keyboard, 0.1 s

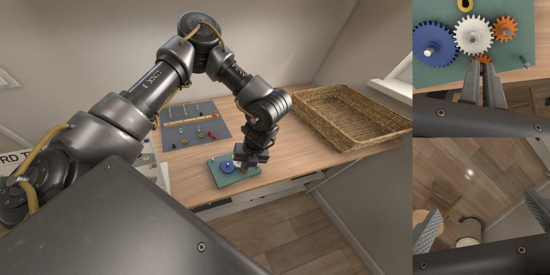R 476 320 29, 0 100 0, 29 0 96, 110. L 152 488 271, 0 100 0, 99 0 -10, 6. Base. Head 33 49. Camera 1391, 0 75 66, 100 0 0

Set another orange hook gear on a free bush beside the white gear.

L> f1 x6
